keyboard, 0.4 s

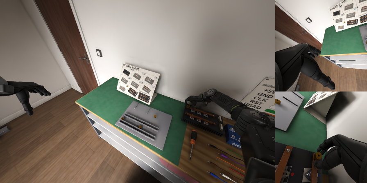R 424 581 500, 1 100 -1, -61 1 79, 24, tips 13 21 104, 20 57 105, 5 58 106, -8 33 54, -18 33 49. L -377 261 241, 0 100 0, 13 0 -99, 81, tips 13 10 103, 18 -89 104, 3 -90 105, -11 -90 102, -24 -88 86. Base. Camera 665, 0 65 76, 100 0 0

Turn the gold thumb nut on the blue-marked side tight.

R> a1 x1 little 0 0 1
